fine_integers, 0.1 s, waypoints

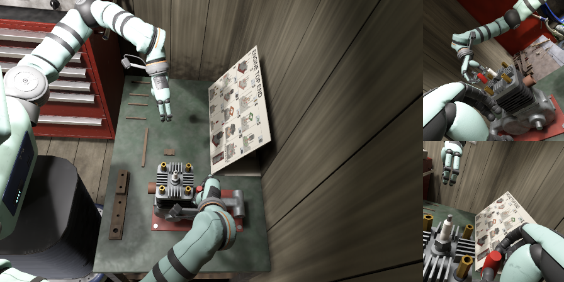R 583 -37 1056, -29 29 -91, 47 87 13, 8, tips 15 25 90, 15 52 91, 5 38 53. L 474 187 1082, 8 -19 -98, -37 91 -21, 31, tips 13 -18 105, 20 -61 105, 5 -61 105. Base. Camera 512 -331 1797, 12 51 -85, 99 -2 13
58251,-3737,105606,-6383,-26926,-3166,761,1454,2476,9011,1487,5209,9118,524,3785,5303,47373,18653,108203,-5921,30282,-3203,3079,1293,-1768,10484,2013,-6092,10503,515,-6123,10523,0,0,0

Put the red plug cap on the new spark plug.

56762,-2785,111216,-7514,-26159,-2599,0,1535,3221,8683,1610,4416,8759,524,3787,5293,47362,18609,108226,-6100,30219,-3189,3059,1347,-1736,10387,2029,-6049,10506,518,-6131,10520,8,-20,1
